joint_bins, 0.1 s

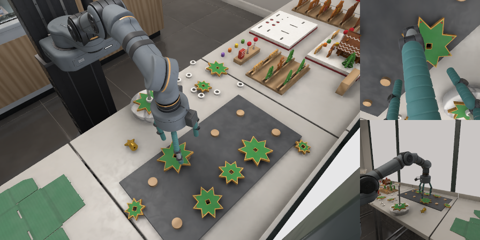R joints -8 14 54 54 -17 82 -20, 715 -4 73, 6 10 -99, -20 -97 -11, 109. Torso joints 712. Base. Camera 1048 -295 725, -48 42 -77, 69 72 -3

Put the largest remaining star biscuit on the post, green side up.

127 129 132 129 131 121 130 217 128 128 128 128
